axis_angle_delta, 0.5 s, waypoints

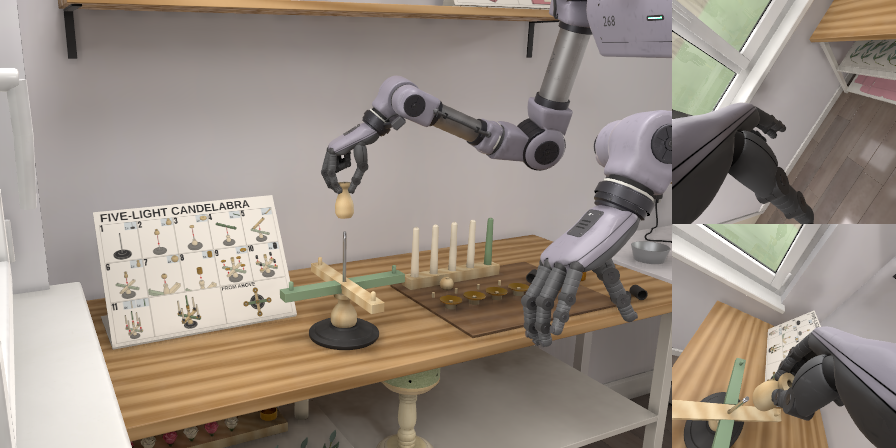R 480 -348 333, 5 0 -100, 99 -10 5, 12, tips 14 33 123, 21 58 124, 5 62 126, -12 43 56, -28 40 51. L 318 326 304, -15 17 -97, -99 4 16, 96, tips 15 12 123, 26 -105 124, 5 -106 125, -16 -106 122, -40 -102 103. Base. Camera 735 995 618, -17 -95 -26, -98 17 0

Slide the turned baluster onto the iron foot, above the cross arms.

right position: 0.4 0.3 -0.6; rotation: -0.18 -0.52 0.83 1.8; gripper: 0.0; thumb: 0.3 2.9 -1.2; index: -0.1 -1.2 -0.5; middle: 0.0 -2.0 -1.0; ring: 0.0 -0.1 0.0; little: 0.0 0.0 0.0
left position: 0.0 0.0 0.0; rotation: -0.87 0.49 -0.02 0.1
base: 0.0 0.0 0.0
